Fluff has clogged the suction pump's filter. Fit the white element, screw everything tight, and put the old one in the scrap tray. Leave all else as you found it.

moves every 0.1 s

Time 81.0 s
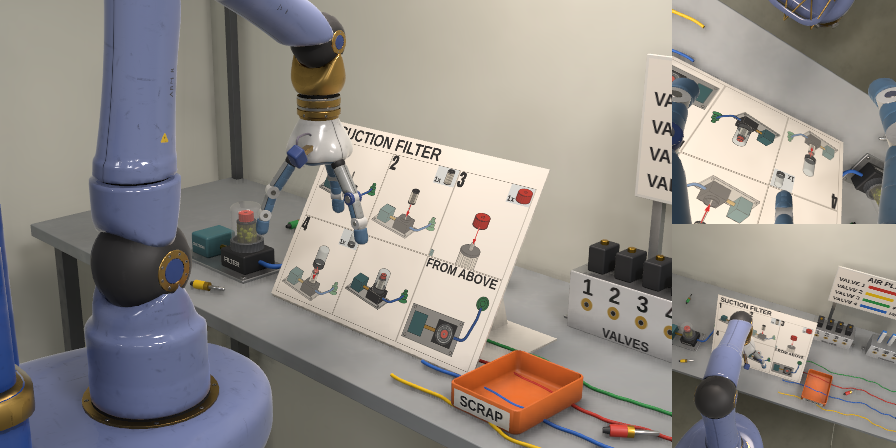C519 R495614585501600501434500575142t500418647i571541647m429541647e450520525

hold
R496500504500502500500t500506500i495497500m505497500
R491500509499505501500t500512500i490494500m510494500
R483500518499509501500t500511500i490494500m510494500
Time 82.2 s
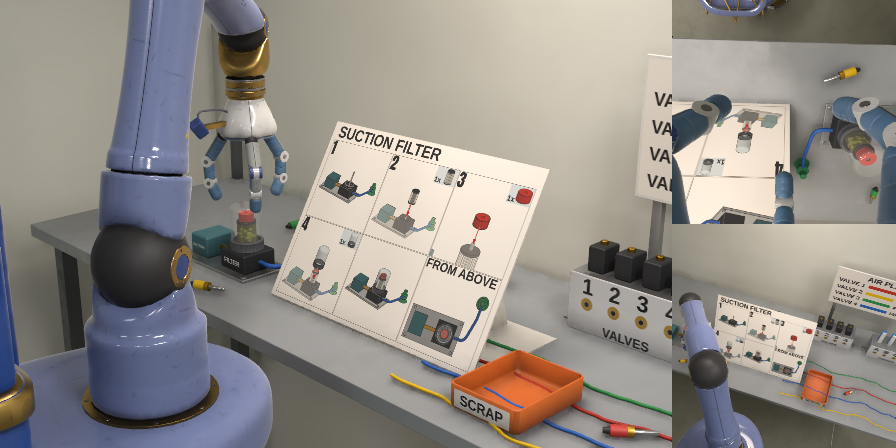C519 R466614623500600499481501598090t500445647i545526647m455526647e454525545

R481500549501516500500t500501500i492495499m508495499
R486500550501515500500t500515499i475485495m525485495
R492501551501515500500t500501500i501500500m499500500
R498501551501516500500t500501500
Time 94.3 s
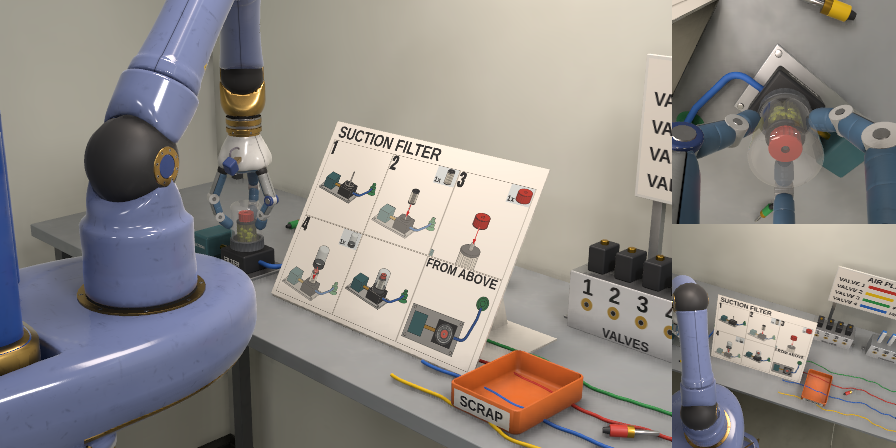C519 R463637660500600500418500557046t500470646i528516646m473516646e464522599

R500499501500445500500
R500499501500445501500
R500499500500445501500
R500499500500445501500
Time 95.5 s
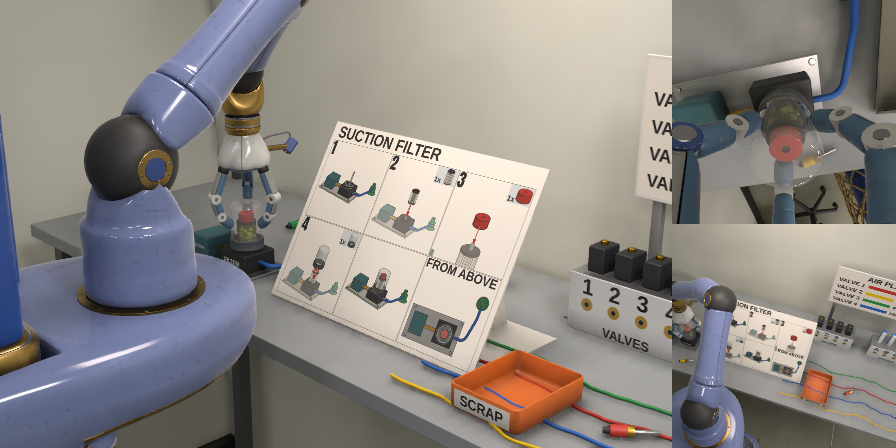C519 R463637660501600500500500400046t500470646i528516646m472515646e484531595

hold
Rt500523490i472481485m529484485
Rt500508498i490493497m511494497
Rt500499500i500500501m500500501
Rt500499500i501500500m499500500
Rt500499499i501500499m499500499
Rt500498499i502501499m499501499
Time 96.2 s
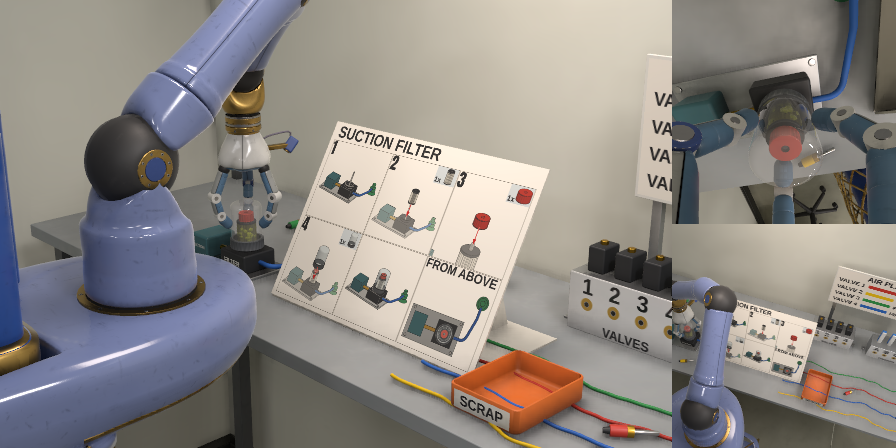C519 R463637661500600500500500400052t500468646i529518646m469517647e484531595

Rt500495500i504502500m498502499
Rt500494501m497502500
hold
hold
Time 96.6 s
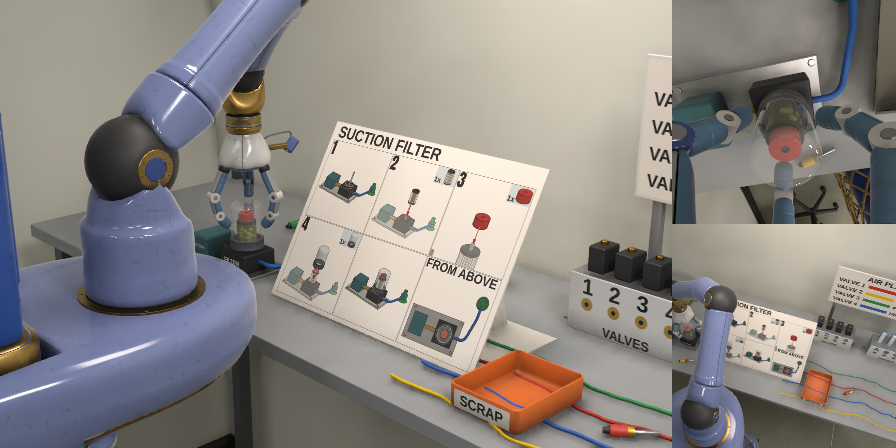C519 R463637661500600500499500400060t500462646i533519646m467519646e484531595

R500500499500504501500i501500500m500501500
R500500499500523500500
R500500499500544500500
R499500499500554499500
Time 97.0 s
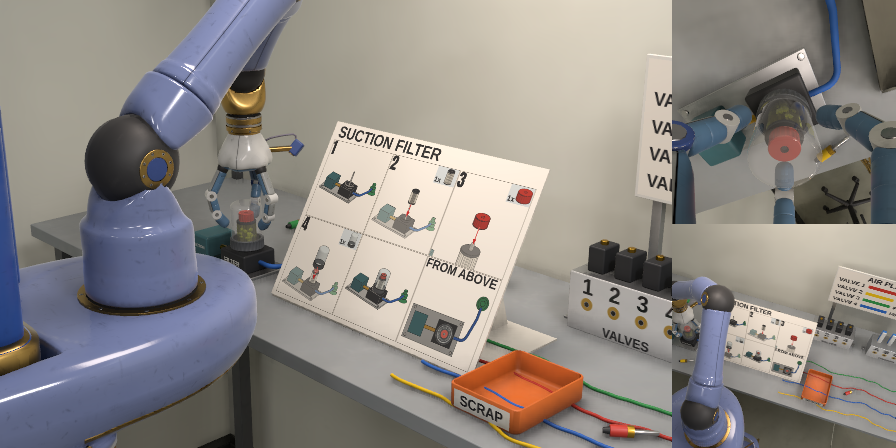C519 R463637660500600500466500406061t500461646i533519646m467520646e482529595

R500500499500555499500
R500499500500555500500
R500499500500556500500
R500500499499555499500
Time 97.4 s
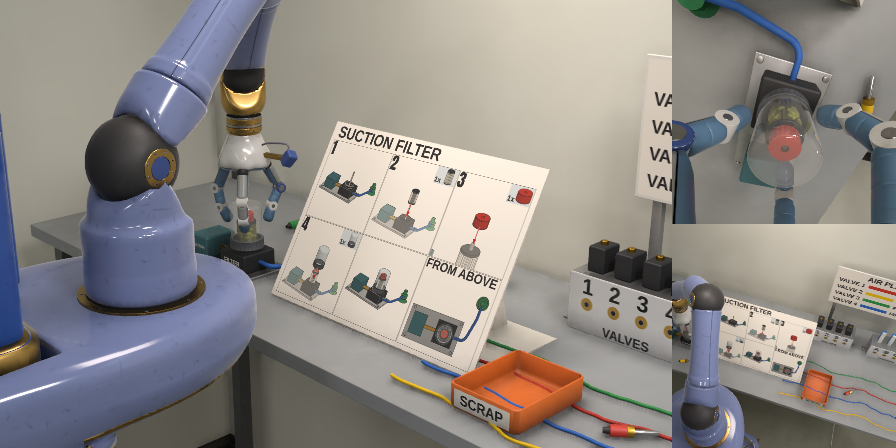C519 R463637660500600500407500463061t500461646i533519646m467520646e474525596

R499500500499554499500
R500499500500555500500
R500500500500555500500
R500500499499555499500
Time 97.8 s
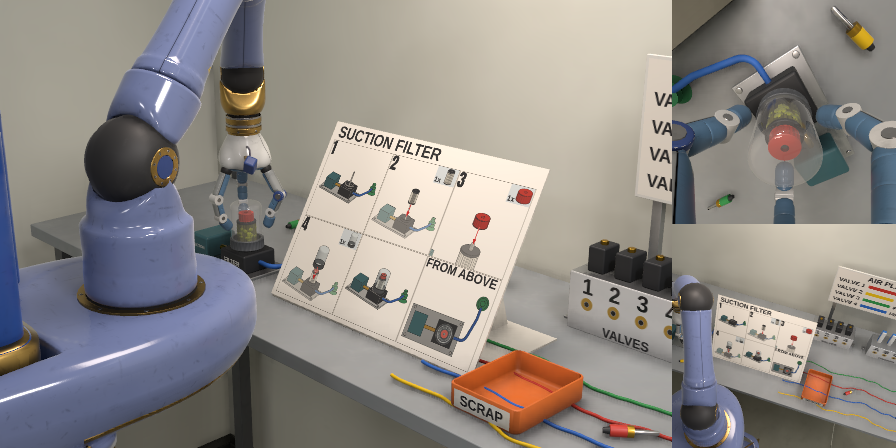C519 R463637660500600500410500544061t500461646i533519646m467520646e467522598

R500500500499555499500
R500500500500555499500
R500499500500555499500
R500499500500555500500
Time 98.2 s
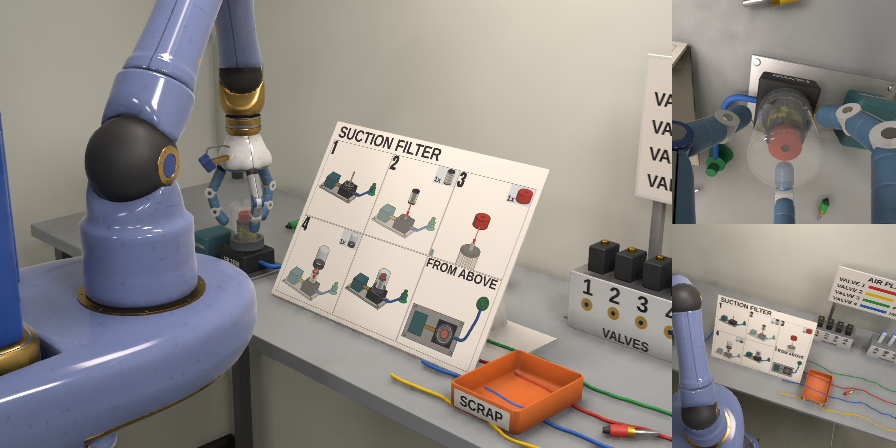C519 R463637660500600500473500596061t500461646i533519646m467520646e459521600

R500500500500555500500
R500500500500555499500
R500500500500555499500
R500500500500556499500
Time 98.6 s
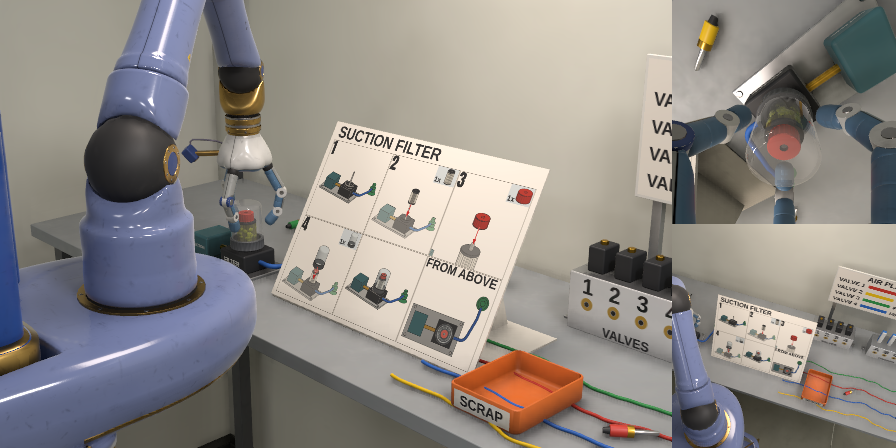C519 R463637660500600500553500585061t500461646i533519646m467520646e452520601

R500499499500555500500
R500499500500555500500
R500500500500555499500
R500500500499555499500
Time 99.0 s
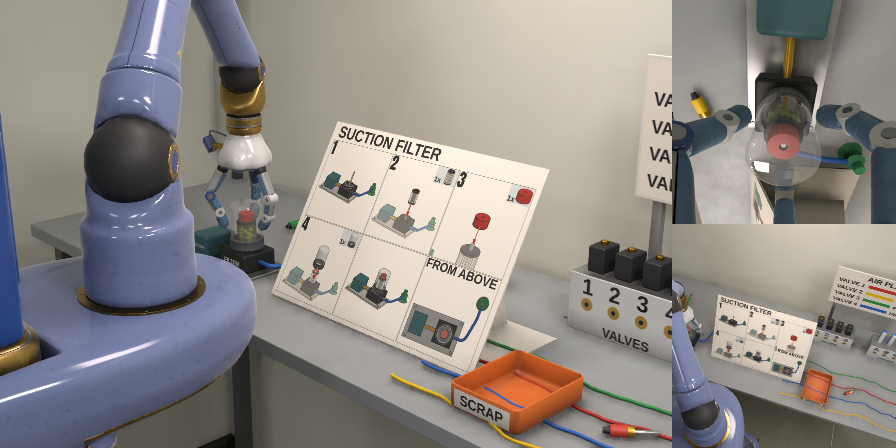C519 R463637660500600500598500518061t500461646i533519646m467520646e445520602

R500500499500555499500
R500500500500555499500
R500500500500555500500
R500500500500555500500
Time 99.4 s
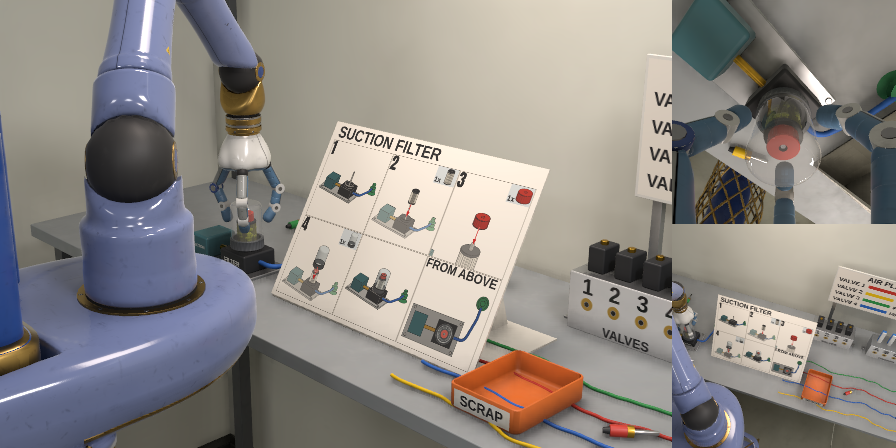C519 R463637660500600500579500439061t500461646i533519646m467520646e439521604

R500499500500555499500
R500499500499555499500
R500500500499554499500
R500500500500555499500
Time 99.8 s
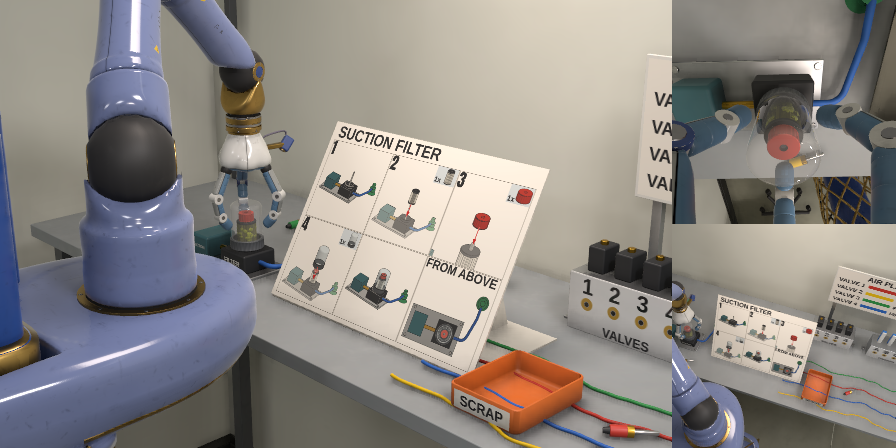C519 R463637660500600500507500400061t500461646i533519646m467520646e431523606

R500500500500551499500
R500500500500532500500
R500500500500511500500
hold
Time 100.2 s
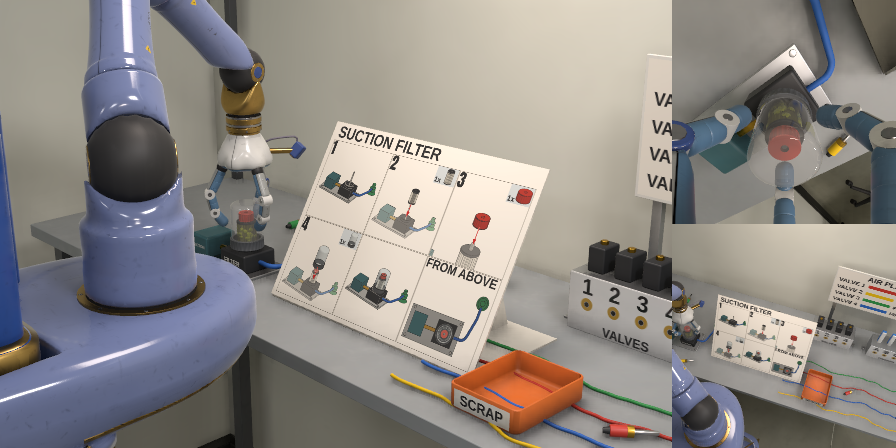C519 R463637660500600500459500409061t500461646i533519646m467520646e427525607

hold
Rt500503500i498499500m502498500
Rt500505500i496498500m504497500
hold
Rt500505500i496498500m504498500
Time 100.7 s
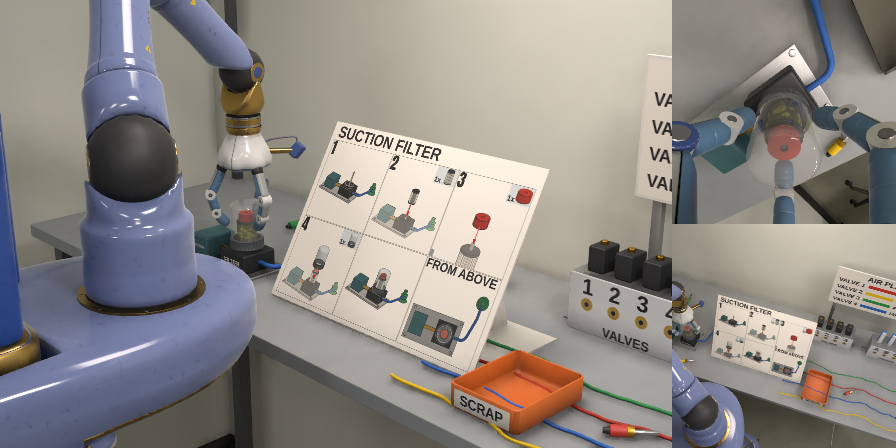C519 R463637660500600500459500409054t500466646i531518646m470518646e427525607

Rt500505500i496498500m504498500
Rt500499500i496498500m504498500
Rt500506498i493496498m507496498
Rt500519493i478487490m522487490
Rt500530487i466480480m534480480
Rt500532484i463478476m537478476
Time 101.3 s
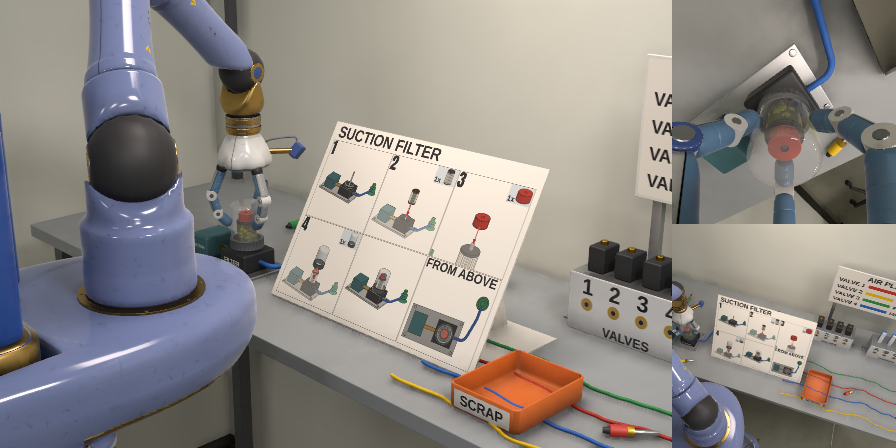C519 R463637660500600500459500409047t500469646i527516646m473516646e427525607

R500499499500497500500t500531485
R500499499500478500500
R500498499500457500500
R500498499500448501500
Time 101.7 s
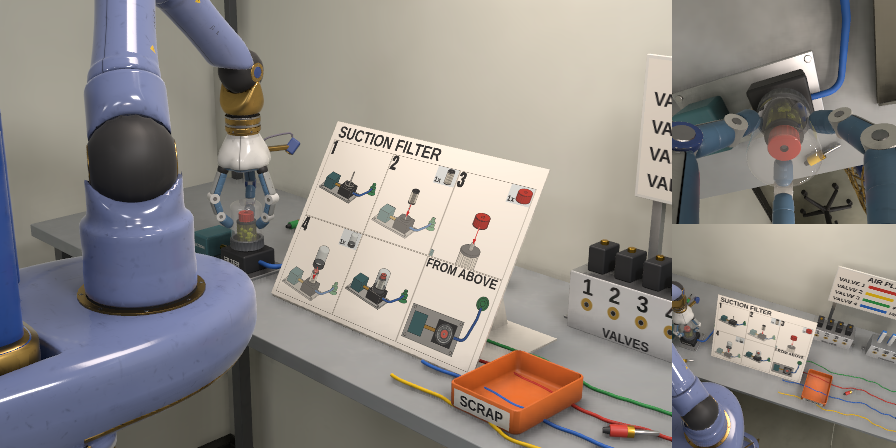C519 R463637660500600500501500400046t500469646i526517646m473515646e429524606

R500498499500445501500
R501497499500445501500
R500497499500445501500
R500497499500445501500
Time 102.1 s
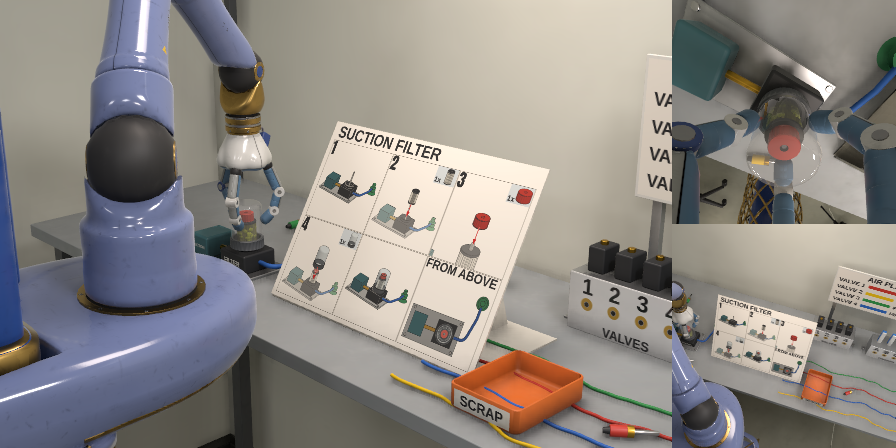C519 R463637660500600500574500433046t500469646i526517646m473515646e437521604

R500497499501446501500
R501497499501446501500i465477477m537480477
R501497499500446501500
R501497499500446500500
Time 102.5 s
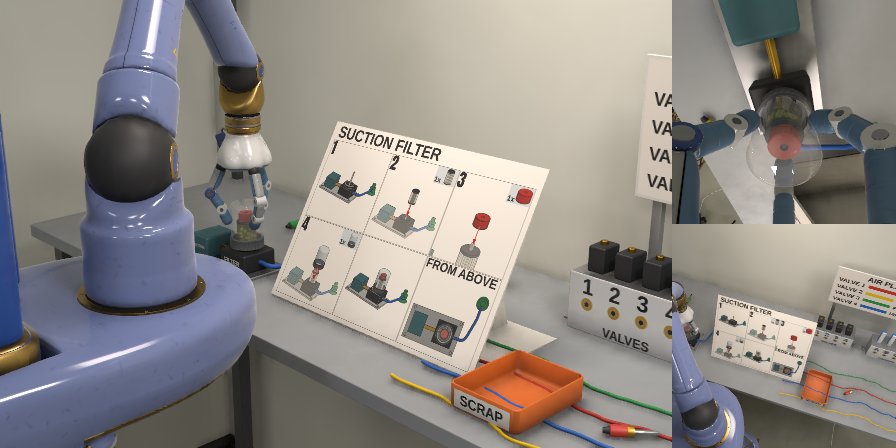C519 R463637660500600500600500509046t500469646i527516646m473515646e444520603

R501497499500445501500
R501497499500446501500
R501497500500446501500
R500497500500446501500
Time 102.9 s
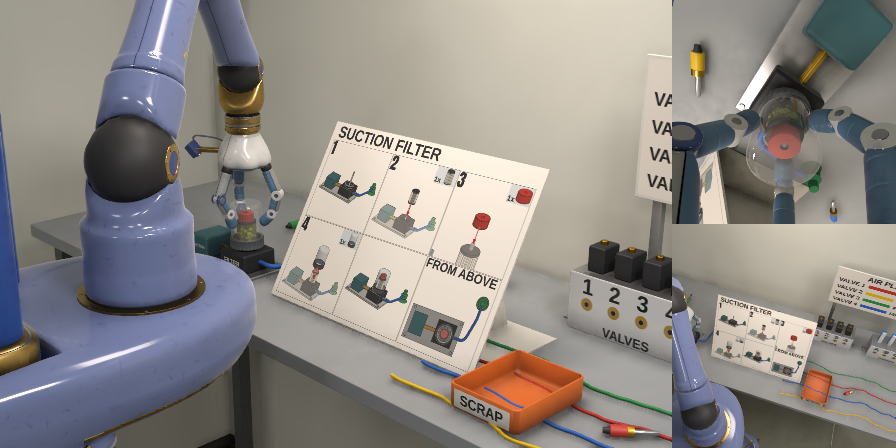C519 R463637660500600500561500579046t500469646i527516646m473516646e451520601

R501497500500446501500
R501497499500446501500
R500497499500445501500
R500497500500446500500
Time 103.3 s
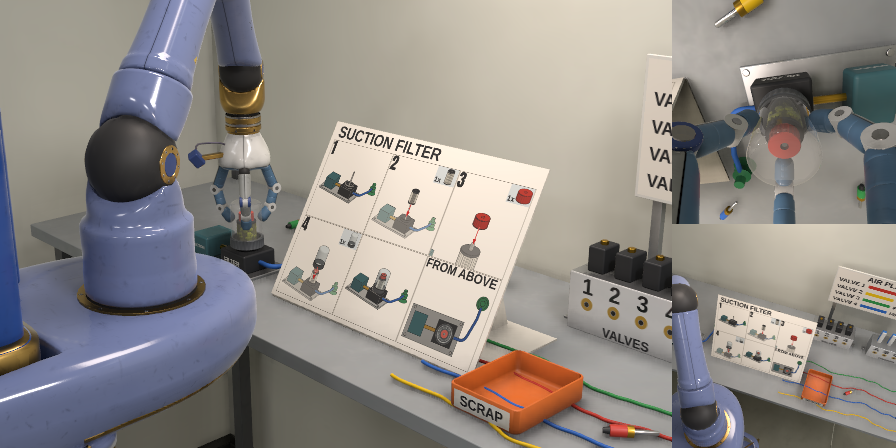C519 R463636660500600500484500599046t500469646i527516646m473516646e458520599

R500497500500446500500
R500497499500446501500
R500497499499446501500
R500497499500446500500
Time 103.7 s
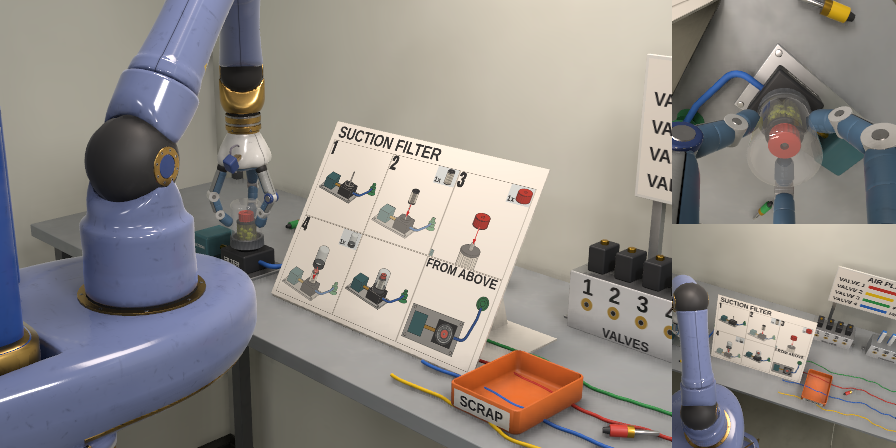C519 R463636660500600500423500564046t500469646i527516646m473516646e465521598

R500497500500446500500
R500497499500446501500e513504497
R500497499500446501500
R500497499500446500500i465476476m536479477
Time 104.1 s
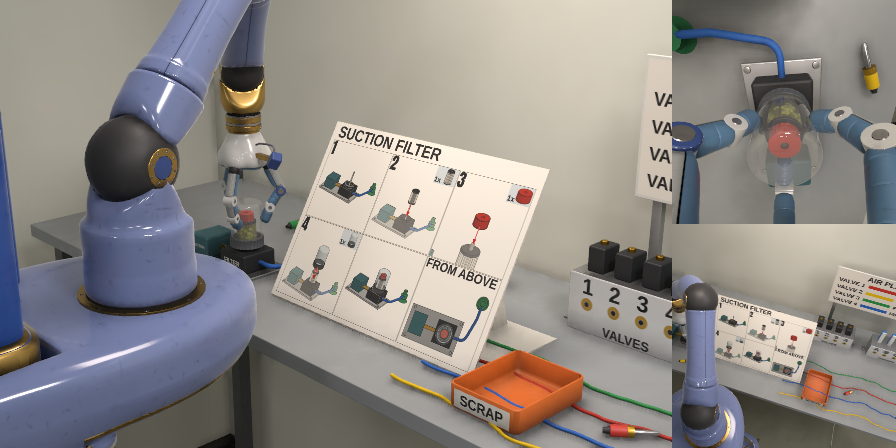C519 R463636660500600500403500477046t500469646i527516646m473516646e471523597

R500497499500446500500
R500497499500446500500
R501497499500445501500
R501497499500446501500
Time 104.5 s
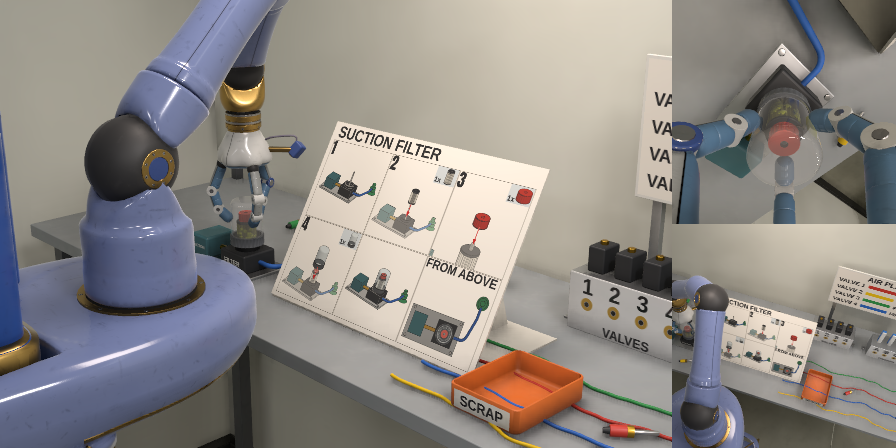C519 R463636660500600500451500413046t500469646i527516646m474516646e478526595

R500499500500450500500
R499500501500469500500
R499500500500488500500
hold
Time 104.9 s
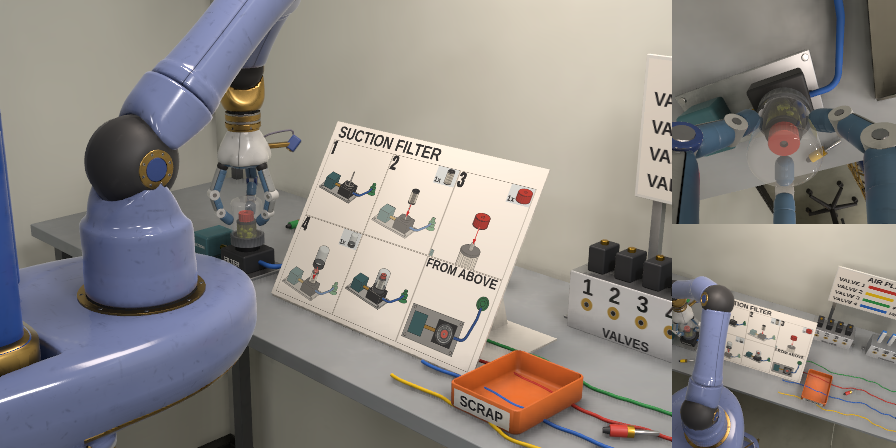C519 R463636660500600500487500401046t500469646i527516646m474516646e482529595

hold
R500492500500512500500
R500485500500525500500
R500480499500539500500
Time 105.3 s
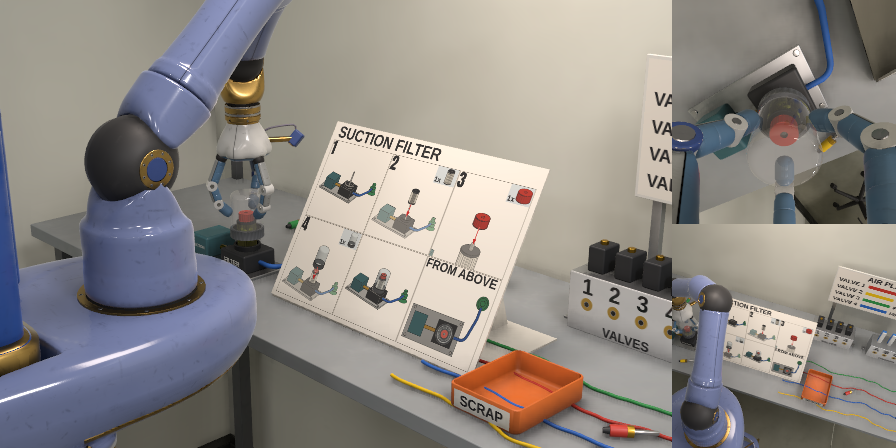C519 R463631660500600500462500407046t500469646i527516646m474516646e480527593

R500479500500549500500
R500478500500553500500
R500478500499554500500
R500479499499554500500
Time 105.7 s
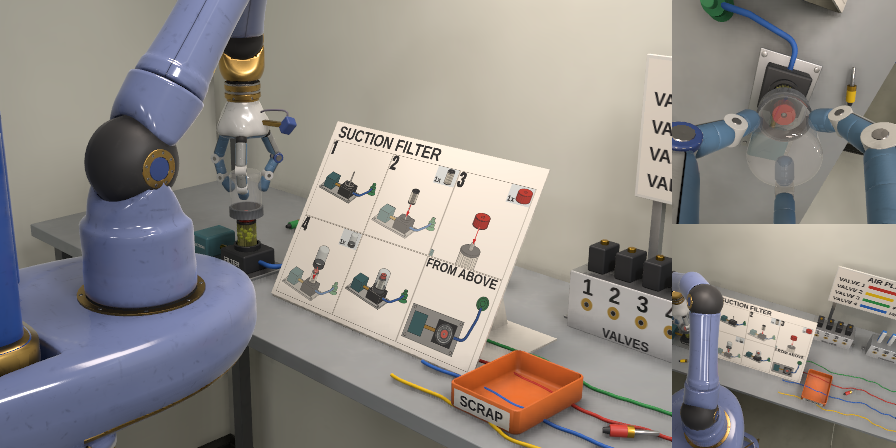C519 R463622660500600500407500463046t500469646i527516646m474516646e472519590

R500480496499554499500
R499485485500554499500
R499492473500553500500
R500499460499554500500
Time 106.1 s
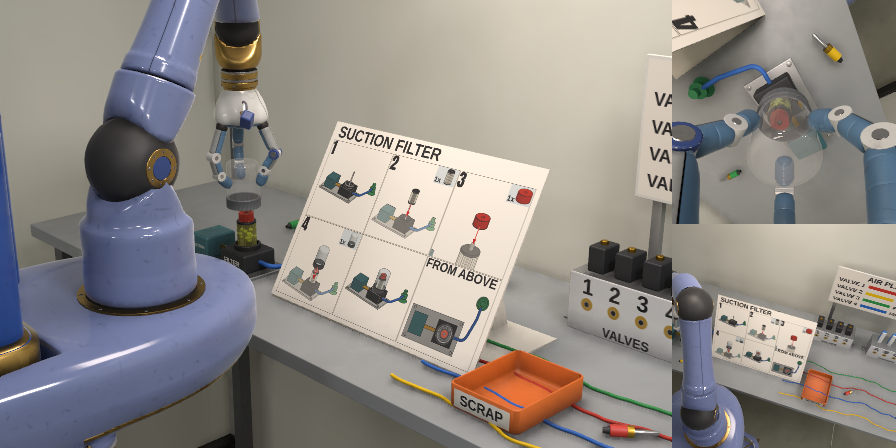C519 R463617652500600501409500542046t500469646i527516646m474516646e463511584

R500507453499554500500
R499518452499554500500i464477476m535478477
R499527455499554500500
R499535462499554500500
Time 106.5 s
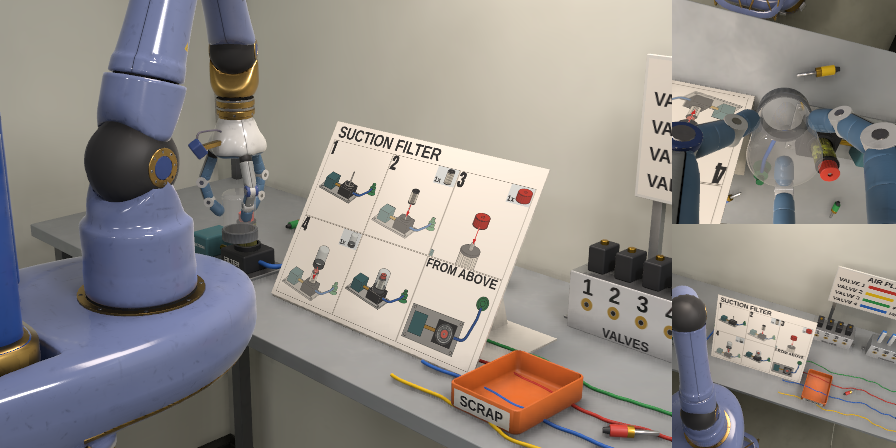C519 R462626632500600501469499595046t500469646i527516646m473516646e456505576

R499540468499552500500
R499543478499544500500
R500542488499534499500
R500531495500520499500
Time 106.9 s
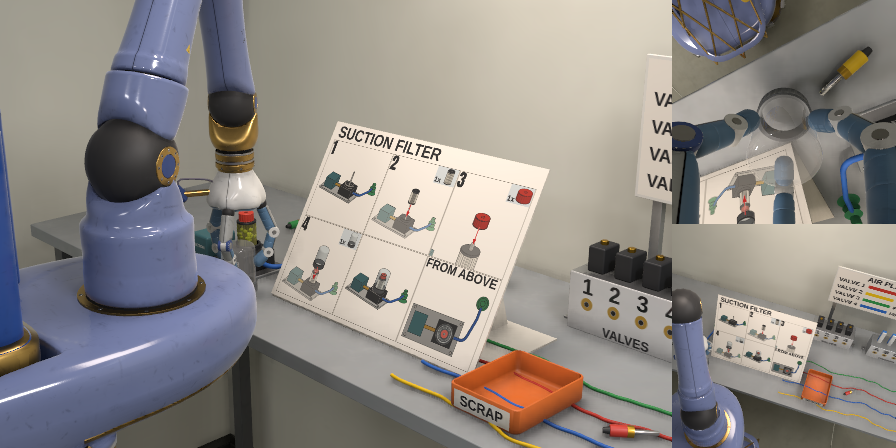C519 R462645624500600500529500596046t500469646i527516646m473516646e456509585

R500518498500507500500
R500507499
R500502500
hold
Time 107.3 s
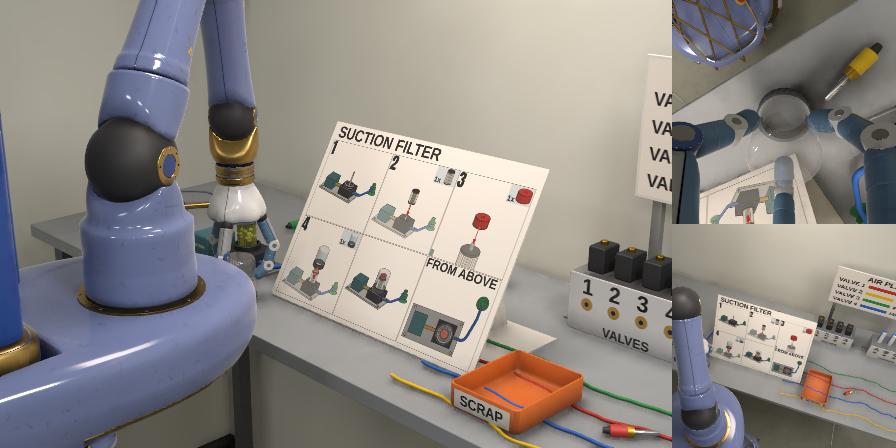C519 R462648623500600500531500595046t500469646i527516646m473515646e457512589

hold
Rt500524490i472481484m528483485
Rt500508498i490493497m510494497
Rt500499500i500500501m500500501
Rt500499500i501501500m499501500
Rt500499500i501501500m499501500
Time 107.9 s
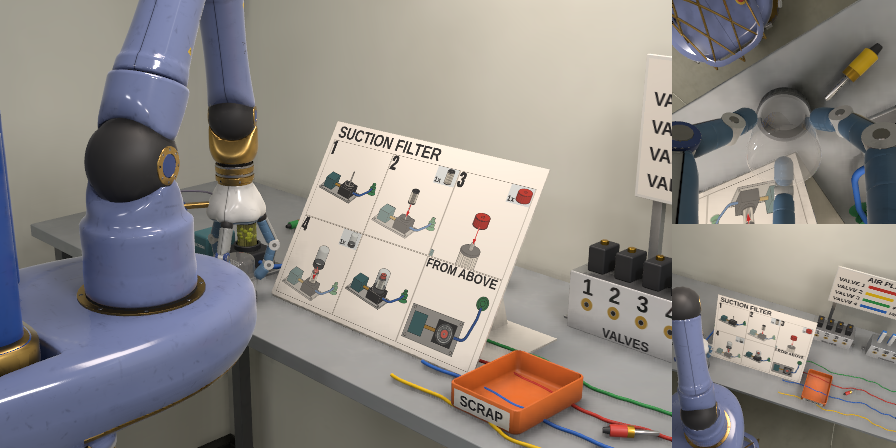C519 R462648623500600500531500595051t500466646i529517647m471517647e457512589

Rt500499499i501501499m499501499
Rt500496500i504502500m496502500
Rt500495500i505503500m495503500
Rt500497500i503502500
hold
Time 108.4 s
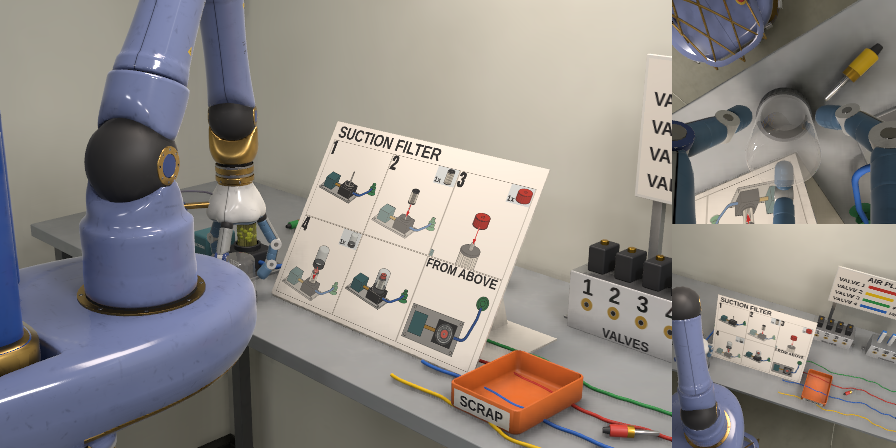C519 R462648623500600500531500595061t500461646i533519646m467519646e457512589

R500499500500502500500
R500494500500511500500
R500489500500523500500
R500485500500537499500
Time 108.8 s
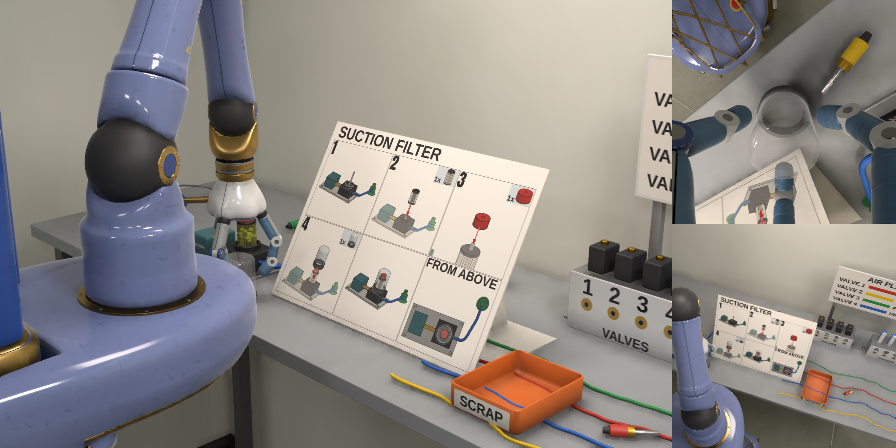C519 R462645623500600500547500588061t500462646i533519646m466520646e455511587

R500483500500548499500
R500482500500553500500
R500482500500553500500
R500483503499553499500
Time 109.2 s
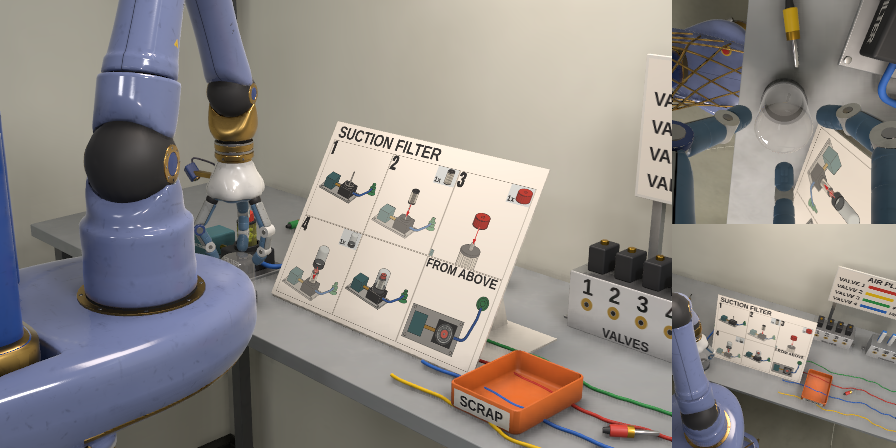C519 R462638623500600500595500531061t500462646i533519646m466520646e448507582

R500483507499554499500
R501483516500554500500
R501483526500554500500
R501486534499553499500
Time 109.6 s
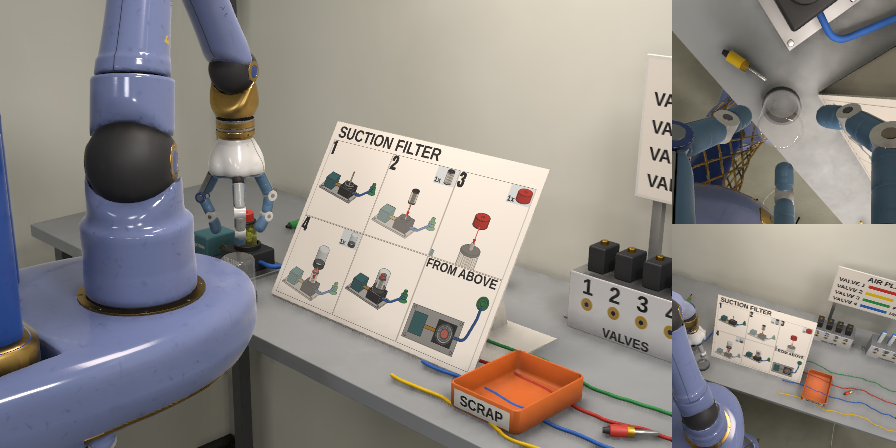C519 R462630630499600500588501452061t500462646i533519646m466520646e442506582

R500490540499553499500
R501494543500554499500
R501498544500554499500
R501500540501553499500
